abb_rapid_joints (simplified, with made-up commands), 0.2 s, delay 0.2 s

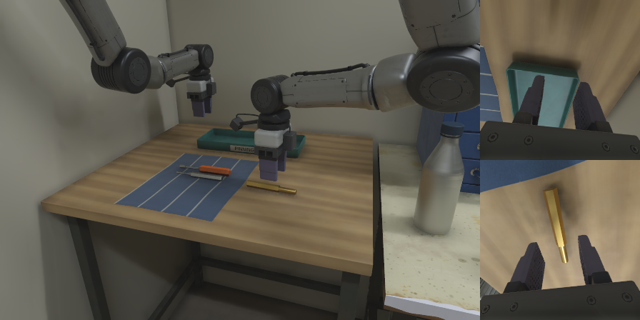R joints 31 25 -84 101 34 -81 -16, 308 -60 53, 0 0 -100, 100 7 0, 46. L joints 24 6 1 71 5 -95 95, 545 300 98, 0 0 -100, 99 15 0, 40. Torso joints 546. Base. Camera -336 -348 372, 80 46 -38, 49 -87 -3
T_ROB_R: MoveAbsJ [31.1,25.3,-84.5,101.1,33.9,-80.8,-16.2], v10, fine, tool0;
T_ROB_R: g_MoveTo 45.8;
T_ROB_L: MoveAbsJ [23.7,6.4,1.5,70.7,5.4,-94.6,95.0], v10, fine, tool0;
T_ROB_L: g_MoveTo 39.9;
Set_torso [546.1];
Set_base [0.0,0.0,0.0];

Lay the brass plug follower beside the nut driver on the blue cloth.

T_ROB_R: MoveAbsJ [29.2,23.4,-85.3,93.8,32.2,-75.3,-18.1], v150, fine, tool0;
